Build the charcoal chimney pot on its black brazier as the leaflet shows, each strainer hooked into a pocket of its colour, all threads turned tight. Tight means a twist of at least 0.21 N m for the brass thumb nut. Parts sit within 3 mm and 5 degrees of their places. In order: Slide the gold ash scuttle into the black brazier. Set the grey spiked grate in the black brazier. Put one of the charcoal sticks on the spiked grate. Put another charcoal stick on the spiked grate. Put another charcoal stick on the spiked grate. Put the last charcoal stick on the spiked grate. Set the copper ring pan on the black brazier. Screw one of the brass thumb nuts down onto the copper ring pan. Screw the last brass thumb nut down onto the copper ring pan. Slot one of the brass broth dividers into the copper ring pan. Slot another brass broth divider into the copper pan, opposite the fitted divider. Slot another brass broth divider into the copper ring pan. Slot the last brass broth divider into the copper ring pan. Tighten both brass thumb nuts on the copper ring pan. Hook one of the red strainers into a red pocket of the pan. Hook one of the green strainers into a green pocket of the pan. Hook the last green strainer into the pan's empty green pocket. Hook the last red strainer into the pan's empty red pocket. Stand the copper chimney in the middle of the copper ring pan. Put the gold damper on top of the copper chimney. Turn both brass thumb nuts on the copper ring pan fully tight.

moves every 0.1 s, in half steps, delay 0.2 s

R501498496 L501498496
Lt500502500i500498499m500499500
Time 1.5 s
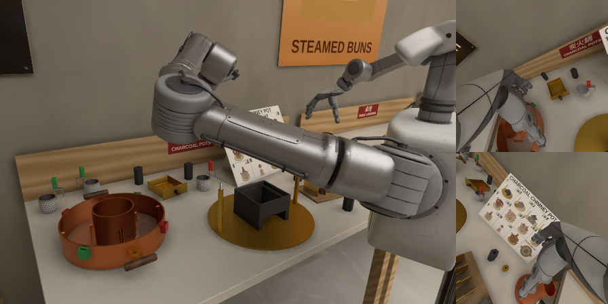C521 R597582577500600500416500555104t509490633i525612635m507613635r489613631e685499519 L471572491500600500584500445104t509510633i525388635m506387635r489387631e477536392

Lt499509497i500488495m500493497r500497499
R501496498 Lt498519490i500479487m500484490r500492495
Lt497524485i500475480m500476483r500482488
Lt498520486i500481482m500478482r500475481
Lt499512490i500488488m500488488r500482485
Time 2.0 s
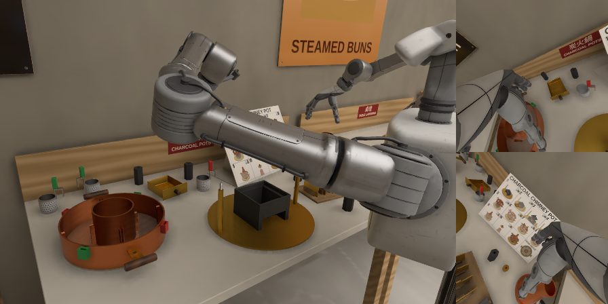C521 R597582577500600500416500555104t509490633i525612635m507613635r489613631e685499519 L471572491500600500584500445104t508518630i525377630m507381632r489384630e477536392

Li500495495m500493492
Lr500494494
hold
R501496496 L501496498
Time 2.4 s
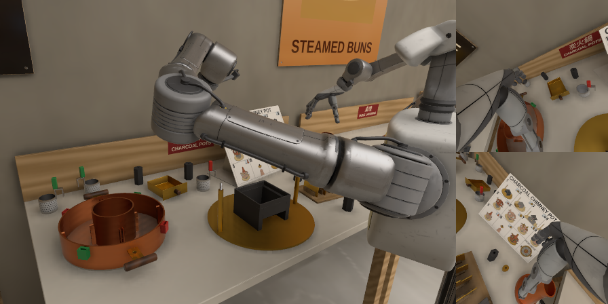C521 R597582577500600500416500555104t509490633i525612635m507613635r489613631e685499519 L471572491500600500584500445104t506539615i525358612m507360614r489361612e477536392

R501488496e496492505 L501490498e500492503
R501478498e496482505 L500480497e500482503
R501468498e498470506 L501468496e499472502
R502462497e498462506 L501460496e500466503
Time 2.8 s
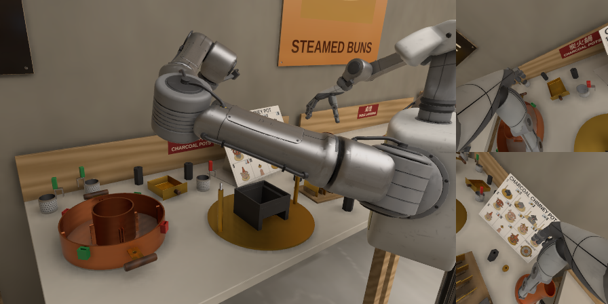C521 R597581577500600500416500555104t509490633i525612635m507613635r489613631e685499518 L471571491500600500584500445104t506539615i525357612m507357612r488357608e477535392

R501454496e496458505 L502452497e500458503
R501446496e497456500 L501448498e502454504
R501446498e497456500 L500448497e502456504
R501452498e498458503 L501454496e500460503
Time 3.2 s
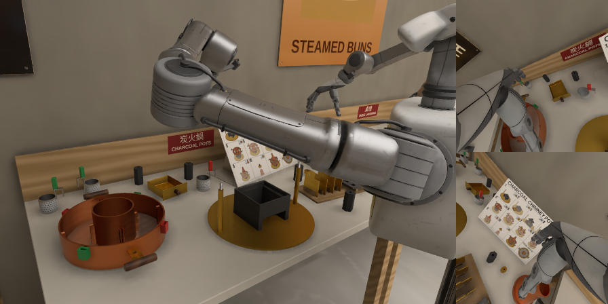C521 R597575577500600500416500555104t509490633i525612635m507613635r489613631e685491518 L471564491500600500584500445104t506539615i525357612m507357612r488357608e477527392

R501458496e498460506 L501458496e500462503
R501456496e498460506 L500456497e500460503
R502454497e496458505 L500454497e500458503
R502454497e496458505 L502454497e500458503
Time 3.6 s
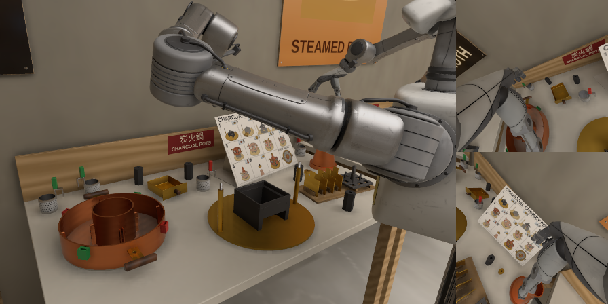C521 R597563577500600500416500555104t509490633i525612635m507613635r489613631e685482518 L471553491500600500584500445104t506539615i525357612m507357612r488357608e477518392

R502456497e495458506 L502458497e500460503
R500456497e495458506 L501456496e500460503
R500456497e495458506 L500456497e500460503
R501456496e496460505 L500456497e500460503
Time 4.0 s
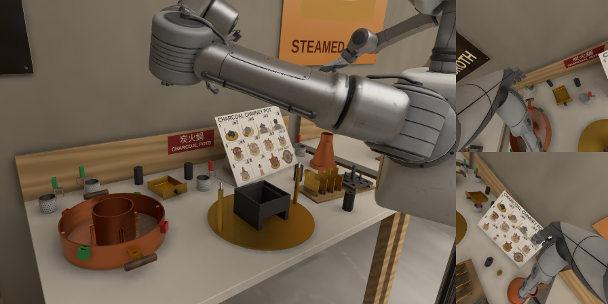C521 R598554577500600500416500555104t509490633i525612635m507613635r489613631e685473518 L471544491500600500584500445104t506539615i525357612m507357612r488357608e477509392

R502456497e496460505 L502458497e500460503
R502454497e496460505 L501456496e500460503
R501458496e498460506 L501458496e500462503
R501458496e495460506 L501456496e500462503
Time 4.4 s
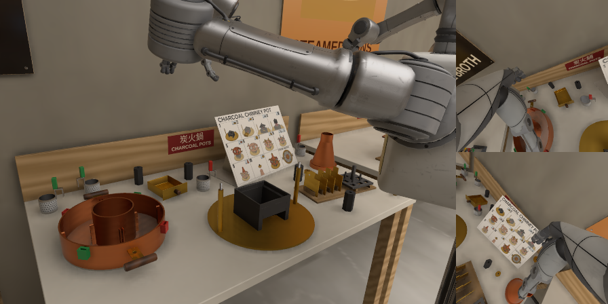C521 R597545577500600500416500555104t509490633i525612635m507613635r489613631e685463518 L471535491500600500584500445104t506539615i525357612m507357612r488357608e477500392

R500456497e496460505 L501456496e500460503
R501458498e498462506 L500460497e500462503
R502458497e498460506 L500458497e499462504
R501456496e496458505 L502456497e499460504
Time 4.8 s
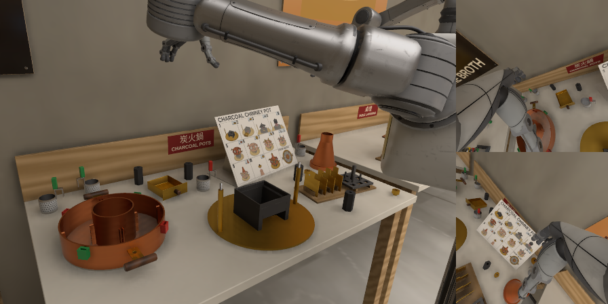C521 R597537577500600500416500555104t509490633i525612635m507613635r489613631e685455518 L471527491500600500584500445104t506539615i525357612m507357612r488357608e477491392

R501456496e496458505 L502458497e500460503
R501456496e496460505 L501458496e500460503
R501458496e496460505 L501458496e500462503
R502460497e497462508 L501460496e500464503
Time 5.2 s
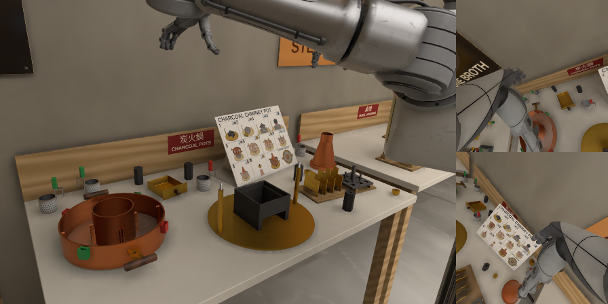C521 R597527578500600500416500555104t509490633i525612635m507613635r489613631e685446518 L471517491500600500584500445104t506539615i525357612m507357612r488357608e477482392

R502468497e497464510 L501468496e498468503
R500476497e496470512 L500476497e498474503
R501486496 L501488498
hold
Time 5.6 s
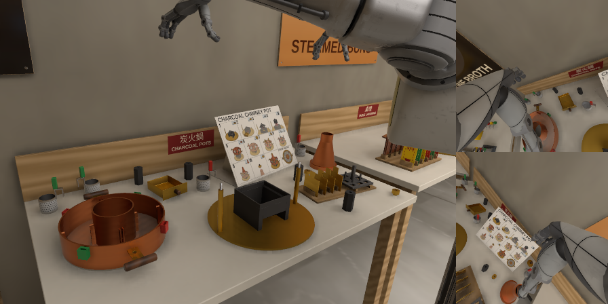C521 R597519578500600500416500555104t509490633i525612635m507613635r489613631e685437518 L471509491500600500584500445104t506539615i525357612m507357612r488357608e477474392

L501498496
hold
hold
hold
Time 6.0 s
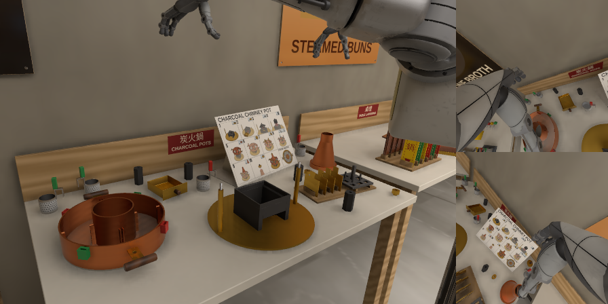C521 R597518578500600500416500555104t509490633i525612635m507613635r489613631e685436519 L471508492500600500584500445104t506539615i525357612m507357612r488357608e476472392

hold
L502502494504498495500
L507508491506492489500e497504490
L511514483510486480500e496500482
L516518479514482473500e494506472
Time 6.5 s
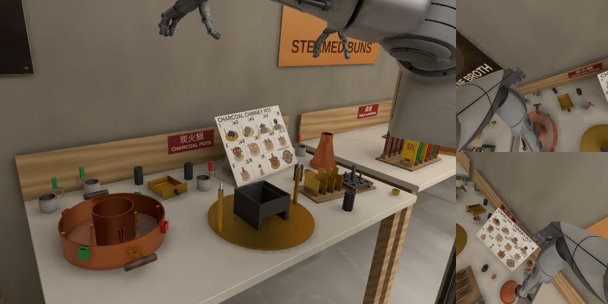C521 R597518578500600500416500555104t509490633i525612635m507613635r489613631e685435518 L472509491502600501584499446104t506539615i525357612m507357612r488357608e476473392

L520526475518476464500e491512463
L523528470520466455500e490516454
L528528464522458446500e492512445
L529526459522450436500e494514437
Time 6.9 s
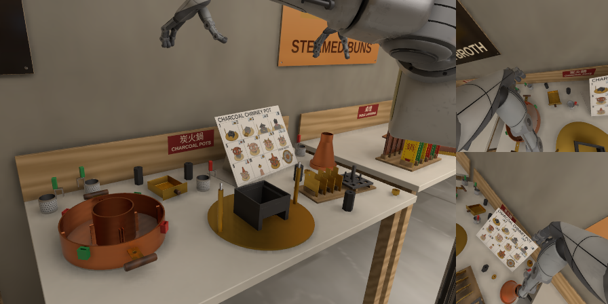C521 R597518577500600500416500555104t509490633i525612635m507613635r489613631e685436518 L476513488523596514590485459104t506539615i525357612m507357612r489357608e475473385

L529520457521440428500e496514431
L527516452518430418500e498518425
L521512450515422413500e501518420
L513508447511412405500e508516412
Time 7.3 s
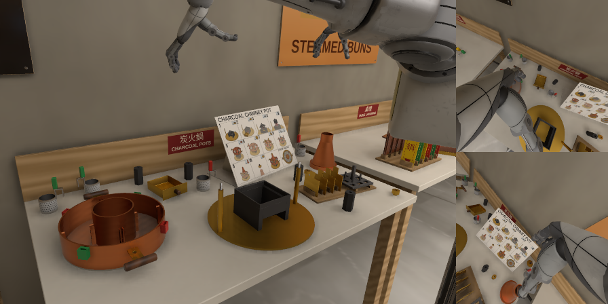C521 R597518577500600500416500555104t509490633i525612635m507613635r489613631e685436518 L483518482550577539586452485104t506539615i525357612m507357612r489357608e474476372

L501502443504404397500e513514409
L488500440498398392500e517516410
L475502438493396388500e523512409
L464508432491392384500e530512407
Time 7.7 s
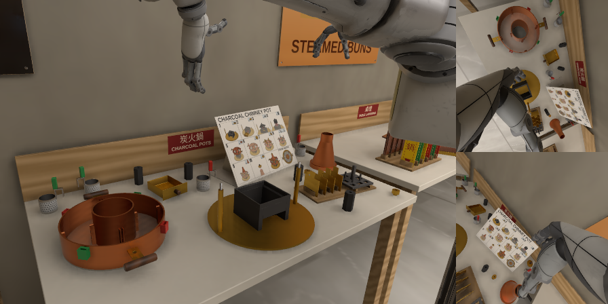C521 R597518577500600500416500555104t509490633i525612635m507613635r489613631e685436519 L485518472546531583522405524104t506539615i525357612m507357612r489357608e475478353

R501498498 L454512426488392382500e536506409
L447520418485392379500e540502412
L445528414484394381500e544500418
L449534409484398381500e546500424
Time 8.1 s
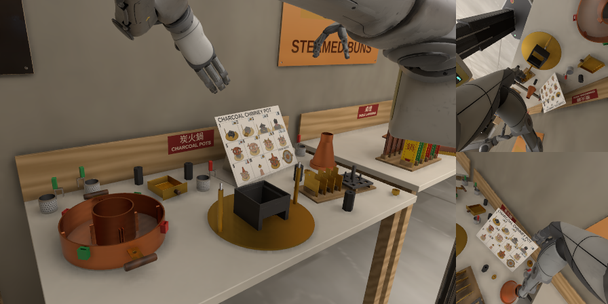C521 R597518577500600500416500555104t509490633i525612635m507613635r489613631e685436519 L474519459490522597429431509104t506539615i525357612m507357612r489357608e482480333

L451538406487402383500e547496433
L457540406489406390500
L463542408490412399500
L470542411493420408500
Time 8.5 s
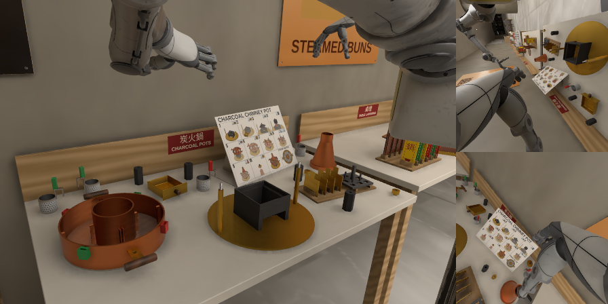C521 R597518577500600500416500555104t509490633i525612635m507613635r489613631e685436519 L462528439459558571415504447104t506539615i525357612m507357612r489357608e492479317

L478540417497426416500
L484534426498436428500
L489530436498446440500
L494522449500456454500
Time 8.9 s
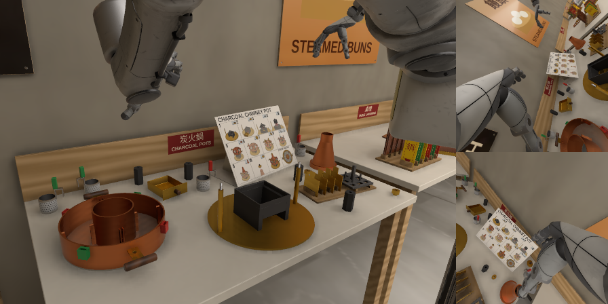C521 R597518577500600500416500555104t509490633i525612635m507613635r489613631e685436519 L456539420475585547475541412104t506539615i525357612m507357612r489357608e502477306

L497518462500468467500
L500510474500480477500
L500504487500490490500
L501500496
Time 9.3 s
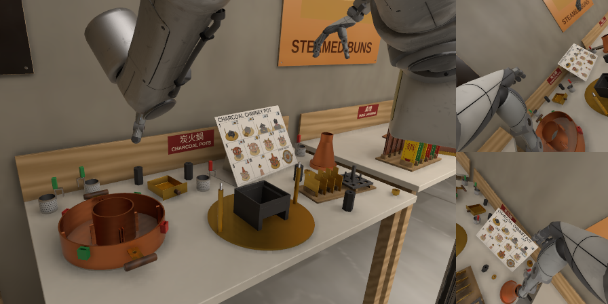C521 R597518577500600500416500555104t509490633i525612635m507613635r489613631e685436519 L455544410490590542515543411104t506539615i525357612m507357612r489357608e508476301

hold
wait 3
L504496498
hold
hold
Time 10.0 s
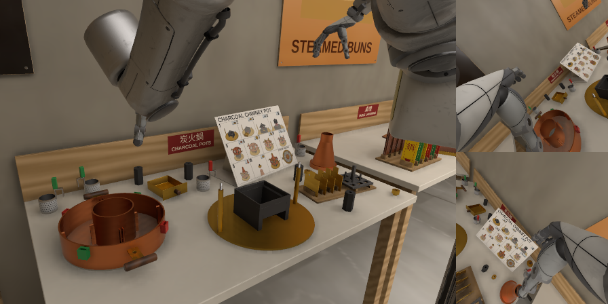C521 R597518577500600500416500555104t509490633i525612635m507613635r489613631e685436519 L455544409491591542518543411104t506539615i525357612m507357612r489357608e508475300

hold
B503502496
B512506484
B524512467
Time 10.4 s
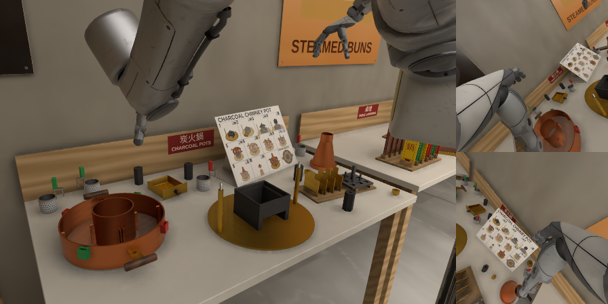C521 R597518577500600500416500555104t509490633i525612635m507613635r489613631e685436519 L456544409491591542518543411104t506539615i525357612m507357612r489357608e509475300

B536517452
L490506503 B545521440
B551523433
L497502500498500499500 B553524430
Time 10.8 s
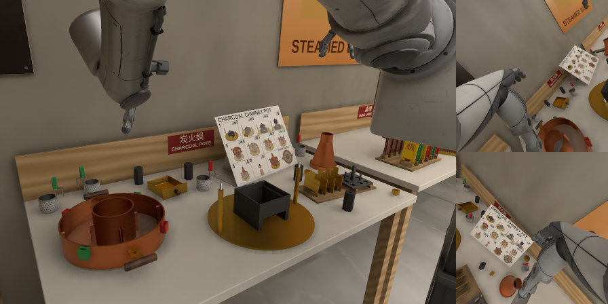C521 R604518580500600500423500563104t509490633i525612635m507613635r489613631e684436514 L445543428495590543508543410104t506539615i525357612m507357612r489357608e490475312

L503498500 B550522434
B543519443
B534515454
B522511469
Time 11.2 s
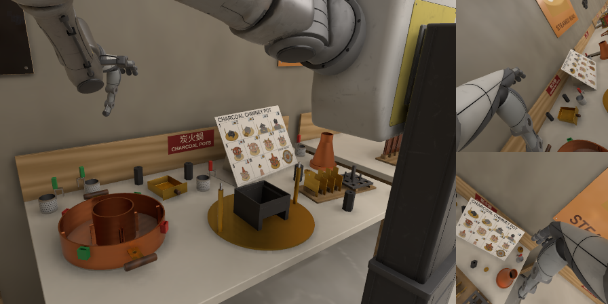C521 R612518585500600500437500577104t509490633i525612635m507613635r489613631e680436504 L427544467505591542491542410104t506539615i525357612m507357612r489357608e449475344

hold
hold
hold
hold
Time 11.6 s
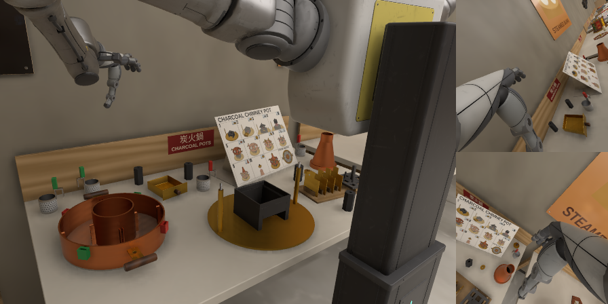C521 R618518586500600500443500582104t509490633i525612635m507613635r489613631e678436498 L424544482508591541484542411104t506539615i525357612m507357612r489357608e433475361

hold
hold
hold
hold
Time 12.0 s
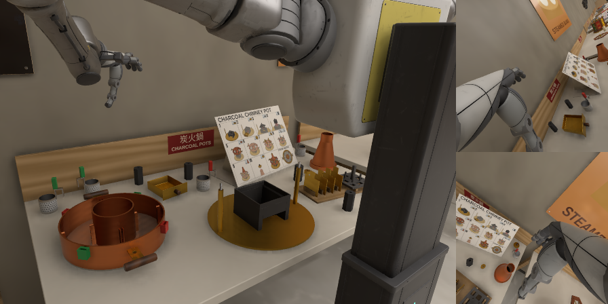C521 R619518586500600500442500582104t509490633i525612635m507613635r489613631e678436499 L425544482507591541484542411104t506539615i525357612m507357612r489357608e433475361

hold
hold
hold
R490488500502492501500 L508490519497504500500t500498501i500504504m500503504r500504504
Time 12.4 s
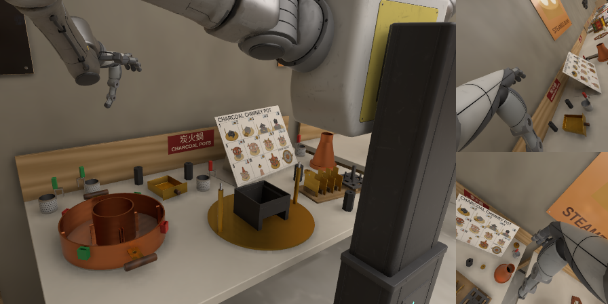C521 R618518585500600500442500582104t509490633i525612635m507613635r489613631e678436499 L424544481507591541484542411104t506539615i525357612m507357612r489357608e433475361

R476480499505484504500 L515482539494510501500t501494504i500508507m500507507r500507507
R454488497506474505500 L528494565490514503500t501492508i500511510m500510510r500510509
R437502496507468508500 L538516585488516503500t501489510i500511510m500511510r500511510
R430514499508464509500 L542538593488518503500t501488508i500511509m500511509r500511509
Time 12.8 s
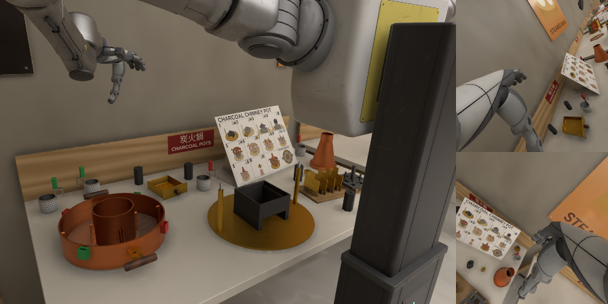C521 R615515585498600502436497577104t509490633i525612635m507613635r489613631e679437499 L426542487509592538480539410104t506536617i525363617m507362617r489361613e431475365

R432522500507464511500 L538552591489520504500t501489505i500511508m500511508r500511509
R434530497507464511500 L535566578489520504500t501491503i500507504m500506504r500506504
R437536494507464511500 L533576569488518506500i500506504m500505504r500506504
R441542492507464513500 L530584559489518507500m500504502r500504502
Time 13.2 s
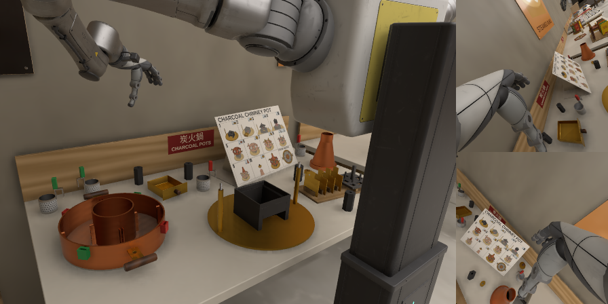C521 R601518586492600506421491560104t509490633i525612635m507613635r489613631e684447509 L433549504511595529469531410104t507524626i525375627m506374627r489373623e423478387

R447548494505464514500 L525590552489518507500t499505498i500503502
R452554496503464512500 L522596547489518507500t499490503i500511503m500507502
R457560497503464512500 L520598543489518507500t500499500i500501500m500501501
R460564496503466512500 L516602535489518507500t500500499i500498499
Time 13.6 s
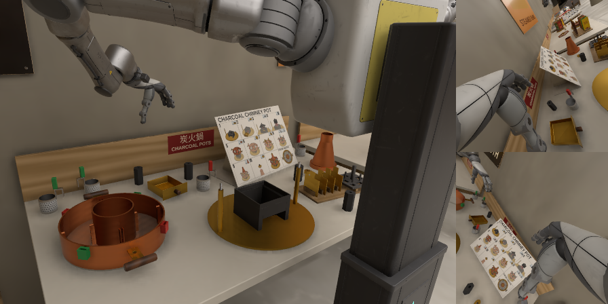C521 R586529585481598506408480533104t509490633i525612635m507613635r489613631e686462522 L440570519510598518454521414104t508520628i525381631m506380631r489379627e420485410

R464566497503466512500 L513602528491518508500t500501500
R470568497503464512500 L511604521491518508500t500501500
R475570496503464512500 L511606519491518508500
R481572498500464513500 L507606513493518509500
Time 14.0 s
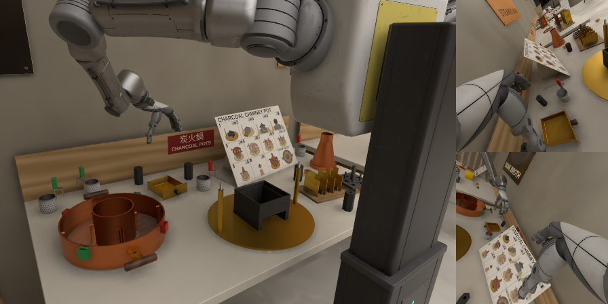C521 R578541585473596503405473512104t509490633i525612635m507613635r489613631e683478534 L443590525508599510443513419104t508517629i525381631m506381632r489380627e421497428

R486574499499464512500 L507604508493518509500
R488572499499466512500 L505590504494514508500
R492568497498468509500 L503572502495510506500
R495552496499476507500 L500546500
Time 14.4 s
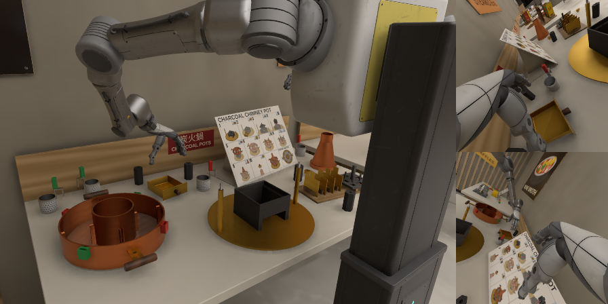C521 R573558585463593493409463483104t509490633i525612635m507613635r489613631e679496542 L445615529502600502430503428104t508517629i525381631m506381632r489380627e426512442

R495534496499484504500 L500526497
R498514496499492502500 L501510496
hold
L500500497
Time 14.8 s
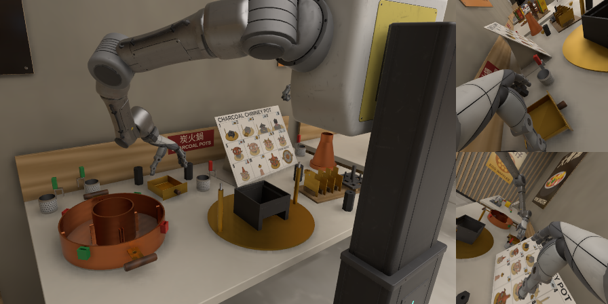C521 R572569585460591485415458469104t509490633i525612635m507613635r489613631e673510547 L445625529500600500428500431104t508517629i525381631m506381632r489380627e430521447

hold
hold
hold
R500498497
hold
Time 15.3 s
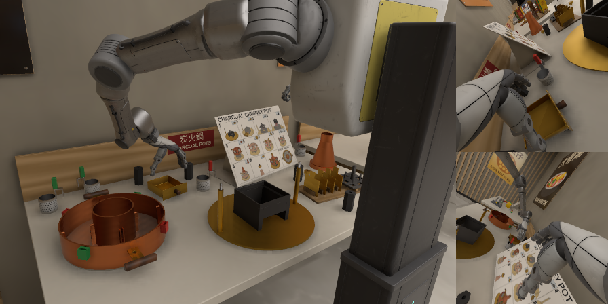C521 R572569585460591485415458469104t509490633i525612635m507613635r489613631e673510547 L445625529500600500428500430104t508517629i525381631m506381632r489380627e430521447

R499496494 L498498496
hold
L498498496
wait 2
L498516499
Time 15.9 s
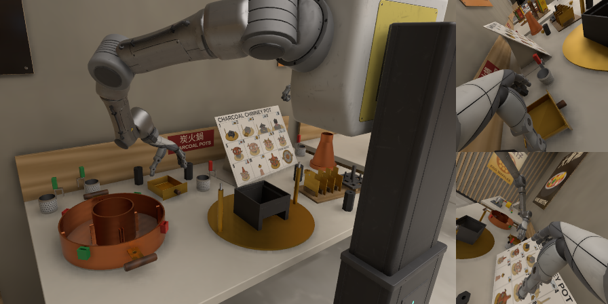C521 R572569585460591485415458469104t509490633i525612635m507613635r489613631e673510547 L444625529500600500428500430104t508517629i525381631m506381632r489380627e430521447

L497534500
L499544502
L499544502
L500542500
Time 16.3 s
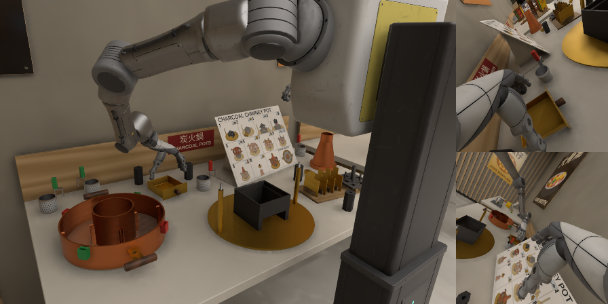C521 R572569585461591485415458469104t509490633i525612635m507613635r489613631e673510547 L444630530500600500428500430104t508517629i525381631m506381632r489380627e432525447

L500538497
L500532497
L500528497
L501516498
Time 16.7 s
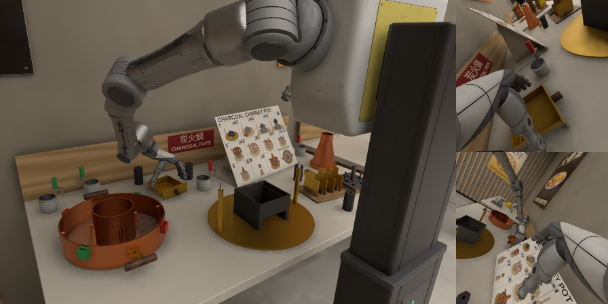C521 R572569585461591485415458469104t509490633i525612635m507613635r489613631e673510547 L444638530501600500428500430104t508517629i525381631m506381632r489380627e436533449

hold
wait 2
Lt500499501m500502501r500501501
Lt500495503i500503503m500505503r500504503
Lr500505503
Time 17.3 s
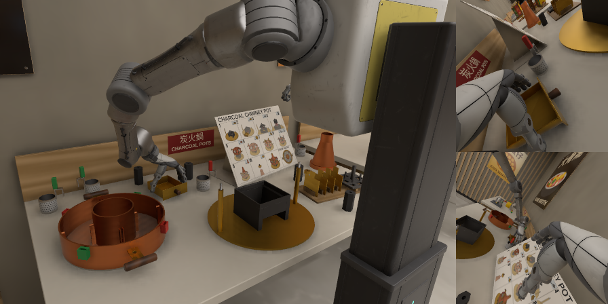C521 R572569585460591485415458469104t509490633i525612635m507613635r489613631e673510547 L444642530500600500428500430104t508517629i525381631m506381632r489380627e438537450

Lt501495503i500506503m500505503r500506503
Lt501495502i500508503m500506501r500506502
Lt501494502i500508502m500506501r500505501
Lt501495501i500505501m500505500r500504500
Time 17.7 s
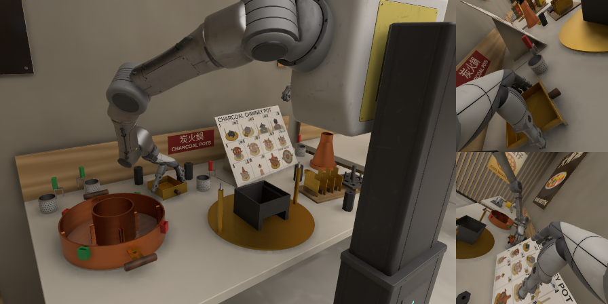C521 R572569585460591485415458469104t509490633i525612635m507613635r489613631e673510547 L444642530500600500428500430104t508512632i525385634m506387635r489385631e438537450

Lt500501500i500504500m500505500r500505500
Lt500503499i500504500m500504500r500505500
Li500505500m500505500r500506500
Li500505500m500505500r500505500
